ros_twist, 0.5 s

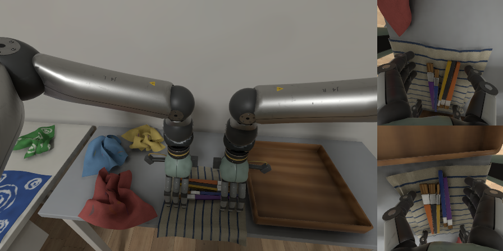R 448 -91 23, -11 -1 -99, -99 0 11, 99, tips 0 -60 145, 23 56 147, 0 56 147, -23 56 147. L 449 65 24, -11 1 -99, 99 -1 -11, 103, tips 0 61 145, 23 -59 147, 0 -59 147, -23 -59 147. Base. Camera 137 7 552, 75 7 -65, 9 -100 0

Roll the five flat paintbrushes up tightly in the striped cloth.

right_twist: {linear: {x: 0.011, y: 0.001, z: 0.031}, angular: {x: 0.00, y: 0.00, z: 0.00}}
right_gripper: {position: 0.082}
right_thumb: {thumb_x: 0.000, thumb_y: 0.025, thumb_z: 0.000}
right_index: {index_x: 0.000, index_y: -0.017, index_z: 0.000}
right_middle: {middle_x: 0.000, middle_y: -0.018, middle_z: 0.000}
right_ring: {ring_x: 0.000, ring_y: -0.016, ring_z: 0.000}
left_twist: {linear: {x: 0.012, y: 0.000, z: 0.032}, angular: {x: 0.00, y: 0.00, z: 0.01}}
left_gripper: {position: 0.088}
left_thumb: {thumb_x: 0.000, thumb_y: -0.018, thumb_z: -0.001}
left_index: {index_x: 0.000, index_y: 0.015, index_z: 0.000}
left_middle: {middle_x: 0.000, middle_y: 0.015, middle_z: 0.000}
left_ring: {ring_x: 0.000, ring_y: 0.015, ring_z: 0.000}
cmd_vel: {linear: {x: 0.000, y: 0.000}, angular: {z: 0.000}}
